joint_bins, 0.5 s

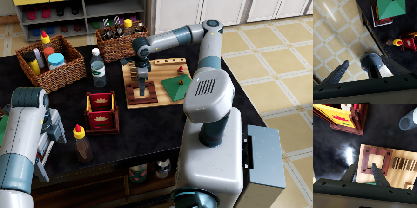R joints 85 96 -87 129 -91 88 15, 361 -512 112, 0 0 -100, 32 -95 0, 55. L joints 120 28 -90 104 -61 97 -103, 513 95 378, 0 0 -100, 0 -100 0, 128. Torso joints 778. Base. Camera 152 528 1188, 8 -66 -75, -99 -17 4

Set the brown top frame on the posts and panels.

119 126 107 124 110 103 127 109 128 128 129 128 128 128 129 255 128 128 128 128
